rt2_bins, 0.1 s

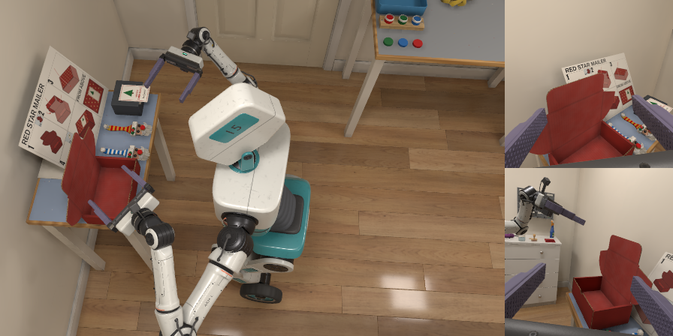R 388 -244 1085, 28 96 -7, 96 -28 -2, 128. L 444 160 1149, 78 -55 -29, -52 -84 18, 128. Base. Camera -36 628 2422, 5 -43 -90, -99 -17 2

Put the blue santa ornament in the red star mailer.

0 128 128 128 128 128 128 0 128 128 128 128 128 128 0 130 128 124
